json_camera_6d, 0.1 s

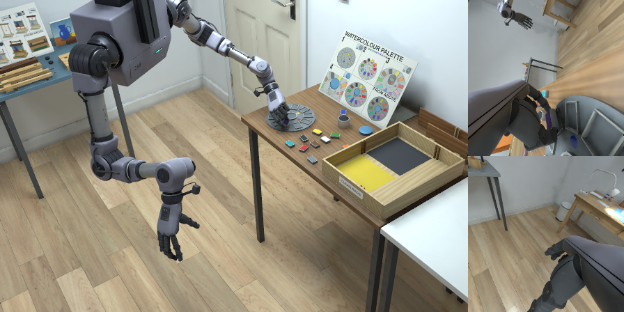R -143 259 1615, 41 67 62, -46 74 -50, 96, tips 15 -12 123, 26 105 124, 5 106 125, -16 106 122, -40 102 103. L 218 -146 2242, 62 73 29, 22 -51 83, 18, tips 14 -23 124, 22 -69 126, 5 -45 65, -12 -42 58, -28 -39 52. Base. Camera 1307, -8 -79 -61
{"right": {"position": [-0.143, 0.259, 1.615], "rotation": [0.789, 0.084, -0.609, -0.461, 0.737, -0.495], "gripper": 0.096, "thumb": [0.015, -0.012, 0.123], "index": [0.026, 0.105, 0.124], "middle": [0.005, 0.106, 0.125], "ring": [-0.016, 0.106, 0.122], "little": [-0.040, 0.102, 0.103]}, "left": {"position": [0.218, -0.146, 2.242], "rotation": [-0.755, 0.453, 0.475, 0.217, -0.510, 0.832], "gripper": 0.018, "thumb": [0.014, -0.023, 0.124], "index": [0.022, -0.069, 0.126], "middle": [0.005, -0.045, 0.065], "ring": [-0.012, -0.042, 0.058], "little": [-0.028, -0.039, 0.052]}, "base": [0.000, 0.000, 0.000]}

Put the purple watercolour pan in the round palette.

{"right": {"position": [-0.143, 0.259, 1.615], "rotation": [0.789, 0.084, -0.609, -0.461, 0.737, -0.495], "gripper": 0.096, "thumb": [0.015, -0.012, 0.123], "index": [0.026, 0.105, 0.124], "middle": [0.005, 0.106, 0.125], "ring": [-0.016, 0.106, 0.122], "little": [-0.040, 0.102, 0.103]}, "left": {"position": [0.219, -0.141, 2.246], "rotation": [-0.757, 0.459, 0.464, 0.209, -0.503, 0.838], "gripper": 0.003, "thumb": [0.016, -0.031, 0.123], "index": [0.022, -0.062, 0.124], "middle": [0.005, -0.045, 0.065], "ring": [-0.012, -0.042, 0.058], "little": [-0.027, -0.039, 0.053]}, "base": [0.000, 0.000, 0.000]}
